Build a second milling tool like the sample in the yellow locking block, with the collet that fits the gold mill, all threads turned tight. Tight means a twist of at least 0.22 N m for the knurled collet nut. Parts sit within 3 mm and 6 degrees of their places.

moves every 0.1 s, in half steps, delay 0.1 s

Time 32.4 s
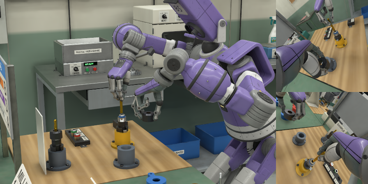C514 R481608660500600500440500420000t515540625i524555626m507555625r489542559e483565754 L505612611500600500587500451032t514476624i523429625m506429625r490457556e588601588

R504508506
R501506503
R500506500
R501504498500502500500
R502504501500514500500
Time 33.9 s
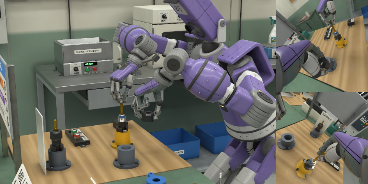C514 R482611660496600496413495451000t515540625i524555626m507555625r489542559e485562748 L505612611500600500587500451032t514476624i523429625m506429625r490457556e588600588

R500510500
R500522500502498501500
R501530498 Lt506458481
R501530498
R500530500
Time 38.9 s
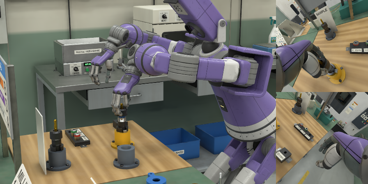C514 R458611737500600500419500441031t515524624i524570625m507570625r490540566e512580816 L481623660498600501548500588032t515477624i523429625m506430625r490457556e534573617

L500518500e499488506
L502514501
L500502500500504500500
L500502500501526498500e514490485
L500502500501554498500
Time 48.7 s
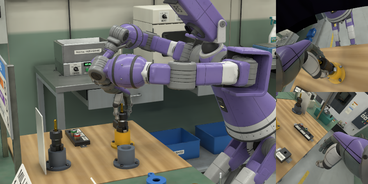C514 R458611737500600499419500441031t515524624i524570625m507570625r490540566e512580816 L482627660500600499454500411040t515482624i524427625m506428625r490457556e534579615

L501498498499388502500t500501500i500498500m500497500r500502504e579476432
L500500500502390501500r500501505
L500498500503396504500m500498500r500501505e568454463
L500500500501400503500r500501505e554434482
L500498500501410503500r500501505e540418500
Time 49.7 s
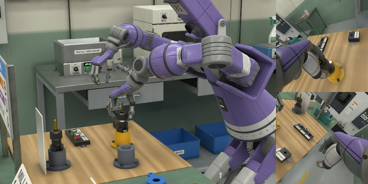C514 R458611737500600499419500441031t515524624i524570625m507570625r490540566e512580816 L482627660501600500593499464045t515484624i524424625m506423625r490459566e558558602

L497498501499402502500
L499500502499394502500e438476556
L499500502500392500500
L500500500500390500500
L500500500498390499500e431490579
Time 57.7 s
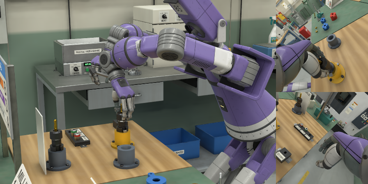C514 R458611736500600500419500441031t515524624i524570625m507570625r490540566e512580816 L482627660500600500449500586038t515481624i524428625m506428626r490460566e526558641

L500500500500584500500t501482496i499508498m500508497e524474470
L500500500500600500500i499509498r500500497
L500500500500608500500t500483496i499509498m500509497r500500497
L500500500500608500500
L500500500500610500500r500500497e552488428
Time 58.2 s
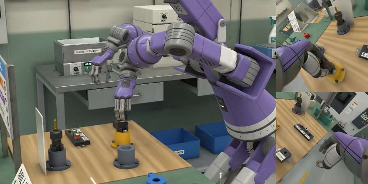C514 R458611737500600499419500441031t515524624i524570625m507570625r490540566e512580816 L482627660500600500526500597034t516478624i523429625m506429625r490459562e532552632

L500500500500608500500
L500500500500606500500r500499497e563506420
L500500500503608499500
L502500501501606498500e567526424
L502500501500608500500t500483497m500509498r500499498e564528436
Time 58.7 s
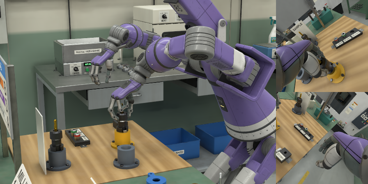C514 R458611737500600499419500441031t515524624i524570625m507570625r490540566e512580816 L482627660501600500594500534034t515478624i524429625m506429625r490459558e547553613

L502500501502596501500
L500500500502588501500
L500500500503582499500
L500500500501578498500e508524484
L500502500500576500500
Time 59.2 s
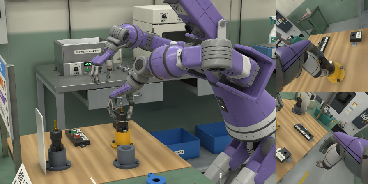C514 R458611737500600499419500441031t515524624i524570625m507570625r490540566e512580816 L482627660500600500589500455034t515478625i524429625m506429625r490458556e558560601

L500502500500582500500
L500502500500588500500
L500502500500596500500e455556513
L502502501500602500500
L502502501500610500500e427536546
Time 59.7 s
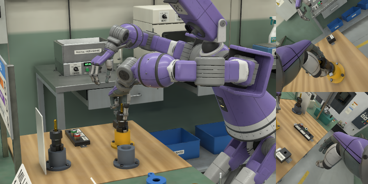C514 R458611737500600500419500441031t515524624i524570625m507570625r490540566e512580816 L482627660500600500535500406034t515478625i524429625m507429625r490458556e553573600

L502502501500612500500
L500500500500610500500e421516572
L500500500498610499500
L501500503498604499500e433500585
L501500503497588501500
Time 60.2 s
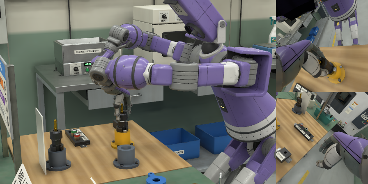C514 R458611737500600500419500441031t515524624i524570625m507570625r490540566e512580816 L482627660500600501443501418034t515479625i524429625m507429625r490458556e534580615

L502502501497566501500
L502500501498534499500
hold
hold
Lt500484496i500506499m499506498r500499500
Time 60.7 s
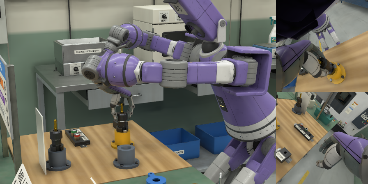C514 R458611736500600500419500441031t515524624i524570625m507570625r490540566e512580816 L482627660501600501416501446034t515480625i523430625m507430625r490458556e527580626

L500500500497494501500t500493499i500502500m500502499
L500500500497472501500t500501500i500499500m500499500r500501500
L500502500497446501500t500501500r500501500e528492458
L501502498497420501500t500501500i499498500m500499500
L499500497498402499500t501502500i500497500m500498500
L499498497500394500500t501504500i500495500m500495500e572494420
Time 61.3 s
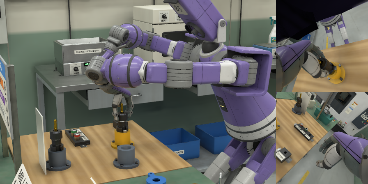C514 R458611737500600499419500441031t515524624i524570625m507570625r490540566e512580816 L482627660500600500439500421038t515482625i524428625m506429625r490458556e532579619

L501500498502390501500t500503500m500495500r500501505
L501498498501390503500t500501500e582474431
L500500500501390503500t500499500r500501505
L500498500501394503500r500501505e567448464
L500500500502402501500r500501505e549432487
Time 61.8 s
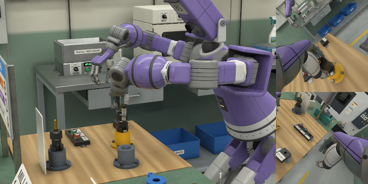C514 R458611736500600499419499441031t515524624i524570625m507570625r490540566e512579816 L482627660500600499529499404046t515484625i524423625m506423626r490459561e550575601

L500496500502412501500
L500496500501420503500
L502500501499426502500e512442517
L502500501500424500500e498474513
L499502502500420500500e483516503
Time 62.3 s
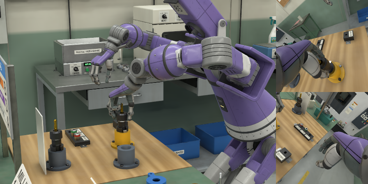C514 R458611737500600499419500441031t515524624i524570625m507570625r490540566e512580816 L482627660500600499587500451045t515484625i524423625m506423626r490460566e558558602

L497500501502414501500e471520508
L498500499500404500500
L500498500500394500500
L499498502497390501500
L497500501497390501500e426480579
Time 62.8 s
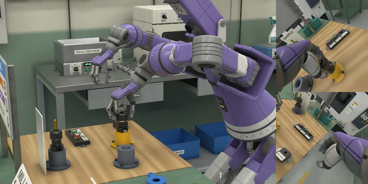C514 R458611736500600500419500441031t515524624i524570625m507570625r490540566e512580816 L482627660501600501596499527045t515484625i524423625m506423626r490460566e550558607

L499502502498390499500
L500500500498390499500e436496582
L502500501499390497500e444500579
L502500501499390497500e452502577
L502502501500390500500
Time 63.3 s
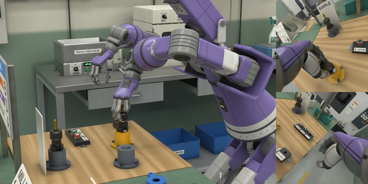C514 R458611737500600500419500441031t515524624i524570625m507570625r490540566e512580816 L482627659499600500533500595045t515484625i524423625m506423626r490460566e534556627

L502502501500394500500t500496500i500503501m500504500e462520557
L500500500499410497500t500494500i500504501m500505500e475508550
L499500502499430497500t500494500i500505500m500505500
L499500502500462500500t500498500i500507500m500505500
L500500500500492500500t500500499i500504500m500506500
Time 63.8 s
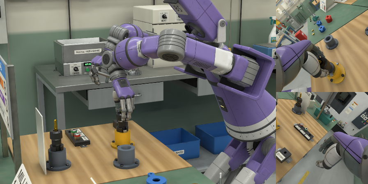C514 R458611737500600500419500441031t515524624i524570625m507570625r490540566e512580816 L482627660500600500452500588038t515480625i524427626m506427626r490460566e526559640

L501500498500528500500t501494499i499504499m500503499e509484496
L500500500500556500500t502485497i499505498m500504498r500499498
L500500500500582500500t502479495i499508497m500506497r500500497
L500500500500600500500i499509498r500500497
L500500500502608501500t501482496i499510498m500507498r500500497
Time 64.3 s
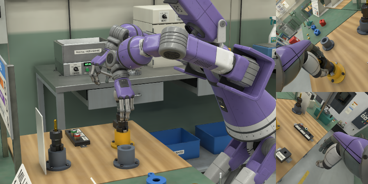C514 R458611737500600499419500441031t515524624i524570625m507570625r490540566e512580816 L482627660500600500479500598034t516478624i524428625m506429625r490459564e528556637

L498500499502610501500r500500497
L498500499500608500500r500500497
L500500500500608500500e557500423
L500500500500608500500t501482496r500499497
L500500500500608500500e569512421
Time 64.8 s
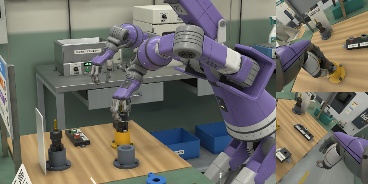C514 R458611737500600499419500441031t515524624i524570625m507570625r490540566e512580816 L482627660500600500568500574034t515478624i524428625m506429625r490460560e540553620

L499500502501606498500
L501500503503606499500m500508497r500499498e564526436
L502500501502598501500
L502500501502592501500
L501500503500584500500
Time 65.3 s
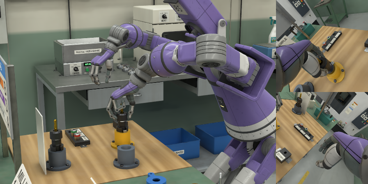C514 R458611736500600499419500441031t515524624i524570625m507570625r490540566e512580816 L482627659500600499600500490034t514477624i524428625m506429625r490458556e555558603

L499500502501580498500e507526486
L500500500501578498500
L500500500500582500500
L502500501500586500500
L502500501500594500500e457550514
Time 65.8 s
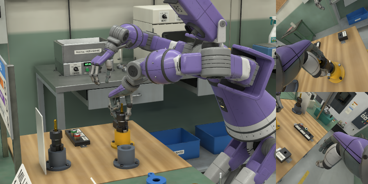C514 R458611737500600500419500441031t515524624i524570625m507570625r490540566e512580816 L482627659500600499569499427034t514477624i524428625m506429625r490458556e557568599

L502500501500604500500
L502500501500608500500
L502500501500610500500e423526560
L502500501500608500500
L502500501498610499500e422502584
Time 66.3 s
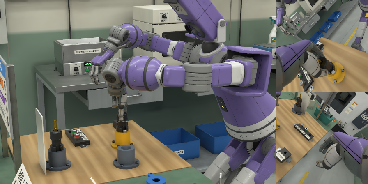C514 R458611736500600500419500441031t515524624i524570625m507570625r490540566e512580816 L482627659500600500477500403034t514478624i524428625m506429625r490458556e538580611

L502500501498604499500
L502500501497590501500
L502500501497564501500
L503500499496532500500
hold
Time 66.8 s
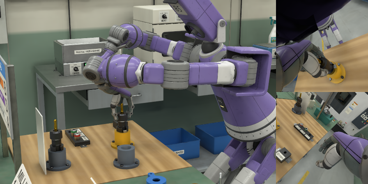C514 R458611737500600500419500441031t515524624i524570625m507570625r490540566e512580816 L482627660500600501419501441034t515478624i524429625m507430625r490458556e527580625

hold
Lt502484497i499507499m500505499r500499500
L501500498497494501500t501493499i500503499m500502499
L501500498497472501500t500501500i500499500m500499500r500501500e513492479
L501500498498446499500t500501500r500501500
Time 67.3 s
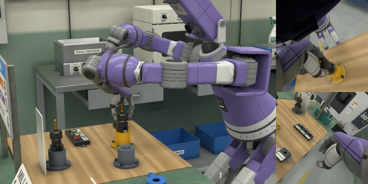C514 R458611737500600499419500441031t515524624i524570625m507570625r490540566e512580816 L482627660500600500418500443035t515479625i524429625m507430625r490457556e527580626

L501500498500420500500t500501500i500498500m500498500
L501502498499400502500t501501500i500497500m500498500e564498418
L501500498499392502500t501503500i500495500m500496500
L501498498500386500500t501503500m500496500r500501505e583480421
L499500497500390500500t501502500r500501507
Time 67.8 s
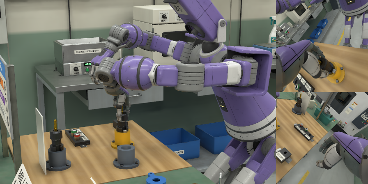C514 R458611736500600499419500441031t515524624i524570625m507570625r490540566e512580816 L482627660500600499480499402043t514483625i524425625m507426625r490458556e538579611

L499500497502390501500t501500500r500501508e575464448
L500498500501394503500m500499500
L500498500501400503500r500500503e554434482
L500498500501410503500
L500498500501422503500e525422513
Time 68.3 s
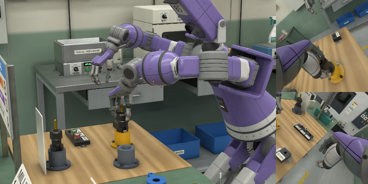C514 R458611737500600499419499441031t515524624i524570625m507570625r490540566e512580816 L482627660501600499566499425045t515484625i524423625m507423625r490460565e555569600

L502500501501426503500e512442517
L502498501500424500500e501480507
L502500501500420500500e484520501
L497498501499414502500e468522511
L497500501499406502500
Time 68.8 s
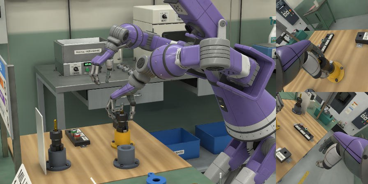C514 R458611737500600499419500441031t515524624i524570625m507570625r490540566e512580816 L482627660501600500599499484046t515484625i524423625m507423625r490459565e557560602

L499500502500396500500
L499500502500390500500e432472569
L500500500500390500500
L500500500498390499500
L502502501498390499500e436488587
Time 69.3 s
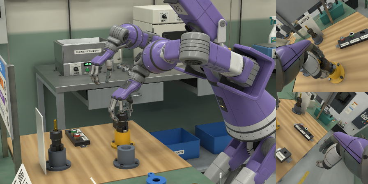C514 R458611737500600500419500441031t515524624i524570625m507570625r490540566e512580816 L482627660499600501573500568046t515484625i524423625m507423625r490459565e543557614

L502502501498390499500
L502498501498390499500e451504576
L502500501499390497500
L501500503499394497500t500496500i500503500m500503500e464518558
L501502503501412498500t500494500i500505500m500505500e477502551
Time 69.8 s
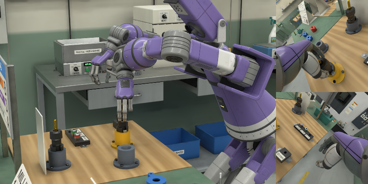C514 R458611737500600500419500441031t515524624i524570625m507570625r490540566e512580816 L482627659500600500484500599045t515484625i524423625m507423625r490459565e529558633

L500500500500432500500i500505500e486494540
L500498500500462500500t500495500i500505500m500505500
L500500500500492500500t500500499i500501500m500505500
L500500500500530500500t500498500i500501500m499500500
L500500500500560500500t501491498i499504499m500502499
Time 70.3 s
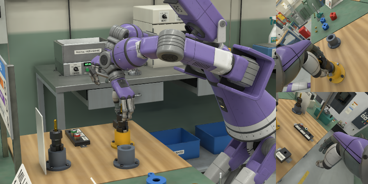C514 R458611737500600500419500441031t515524624i524570625m507570625r490540566e512580816 L482627660500600500449500586037t515480625i524428626m507429625r490459565e526559641

L500500500500588500500t501485497i499507498m500504498r500500497
L500500500500606500500m500506498
L500500500500614500500t500485497i499508499r500500497
L500500500500616500500t500484497i499509499m500507498r500500497
L500500500500614500500t500483496i499509498m500508498e557490423
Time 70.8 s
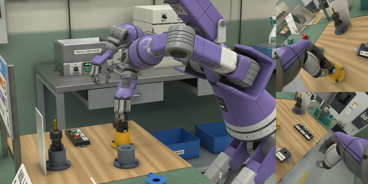C514 R458611737500600499419500441031t515524624i524570625m507570625r490540566e512580816 L482627660500600500541500591034t515478624i524428626m506429625r490459562e535553627

L500500500500614500500r500500497
L500500500501614498500r500499497e569510416
L500500500501616498500
L500500500502612501500e570526428
L500500500502608501500r500499498
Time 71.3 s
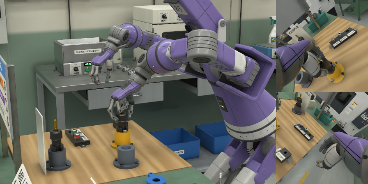C514 R458611736500600499419500441031t515524624i524570625m507570625r490540566e512580816 L482628660501600499597500523034t514477624i524429625m506429625r490458558e548555610

L502500501503596499500
L500500500501584498500
L500500500502578501500
L499500502502576501500
L499500502502570501500e491542491
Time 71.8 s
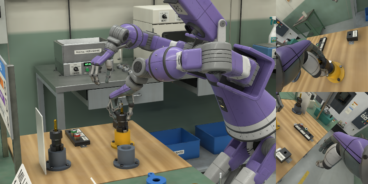C514 R458611737500600499419500441031t515524624i524570625m507570625r490540566e512580816 L482628660500600500585500448034t514477624i524429625m506428625r490458556e558563600

L501500503500548500500
hold
hold
hold
Lt503479495i499511498m501510497
L502498501500504500500t505465487i498518495m500517493
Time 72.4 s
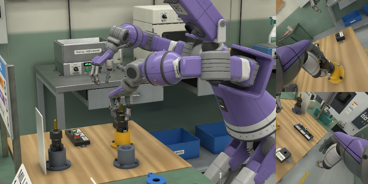C514 R458611736500600500419500441031t515524624i524570625m507570625r490540566e512580816 L482628660500600500568500427034t514478624i524429625m506429625r490458556e557569599

L502500501500526500500t506457481i497522493m500521491
L502500501498550499500t506457481i497522493
L499500502498560499500t506456480i497524492m499522490r500499500
L501498503500560500500e468528515
L501498503500556500500
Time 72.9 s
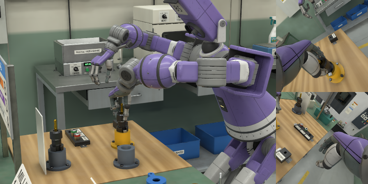C514 R458611736500600500419500441031t515524624i524570625m507570625r490540566e512580816 L482628659500600500545500411032t514476624i524430625m506429625r490457556e553574599

L501500503500554500500
L501500503500552500500e465508525
L504500502500550500500
L504498502498546499500
L504500502498540499500
